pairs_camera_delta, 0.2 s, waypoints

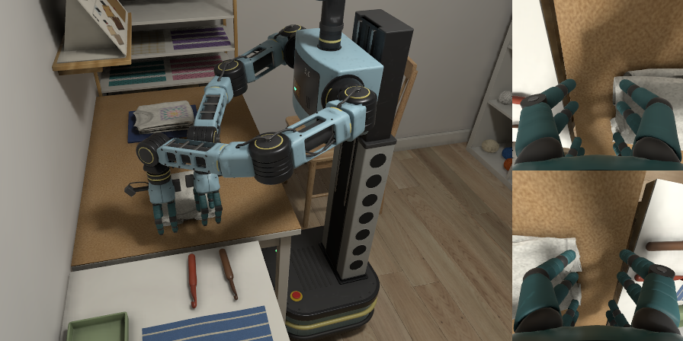R -133 116 1187, 1 89 46, 32 43 -85, 59, tips 18 -37 131, 19 38 131, -19 37 131, -19 -38 131. L -242 136 1168, 3 85 52, -21 -50 84, 59, tips 18 37 131, 19 -37 131, -19 -37 131, -19 38 131. Base. Camera 1640, 0 -80 -60

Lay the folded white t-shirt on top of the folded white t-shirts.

R: position x=-3 y=-15 z=-2 rotation rx=+3.4 ry=-0.3 rz=+0.4 grip=+5 thumb thumb_x=+0 thumb_y=-3 thumb_z=+0 index index_x=+0 index_y=+2 index_z=+0 middle middle_x=+0 middle_y=+3 middle_z=+0 ring ring_x=+0 ring_y=-2 ring_z=+0 | L: position x=-2 y=-15 z=-3 rotation rx=+1.8 ry=-0.1 rz=+0.5 grip=+5 thumb thumb_x=+0 thumb_y=+3 thumb_z=+0 index index_x=+0 index_y=-2 index_z=+0 middle middle_x=+0 middle_y=-3 middle_z=+0 ring ring_x=+0 ring_y=+2 ring_z=+0 | base forward=+0 left=+0 turn_left=+0.0
